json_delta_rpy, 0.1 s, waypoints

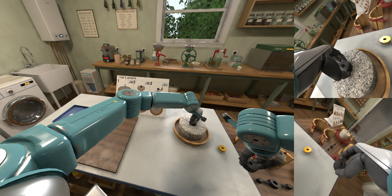R 459 -178 178, 0 0 -100, 43 -90 0, 33, tips 14 22 124, 23 70 125, 7 71 125. L 646 27 97, 0 0 -100, -94 34 0, 33, tips 14 -22 124, 24 -70 125, 5 -69 125. Base. Head 32 34. Camera 130 47 562, 70 44 -56, 53 -85 0

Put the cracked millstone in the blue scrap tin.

{"right": {"position": {"x": -0.3, "y": 0.2, "z": 1.1}, "rotation": {"roll": -0.2, "pitch": -0.2, "yaw": -0.5}, "grip": 0.20, "thumb": {"thumb_x": 3.8, "thumb_y": 31.6, "thumb_z": -11.1}, "index": {"index_x": -2.2, "index_y": -17.8, "index_z": -5.1}, "middle": {"middle_x": -0.8, "middle_y": -16.3, "middle_z": -5.6}}, "left": {"position": {"x": -0.1, "y": 0.0, "z": 3.8}, "rotation": {"roll": -0.3, "pitch": 0.1, "yaw": 0.1}, "grip": 0.19, "thumb": {"thumb_x": 5.5, "thumb_y": -42.0, "thumb_z": -17.3}, "index": {"index_x": -3.2, "index_y": 22.4, "index_z": -7.2}, "middle": {"middle_x": 0.0, "middle_y": 19.5, "middle_z": -8.1}}, "base": {"forward": 0.0, "left": -0.6, "turn_left": 0.0}, "head": {"pan": -0.2, "tilt": 0.0}}
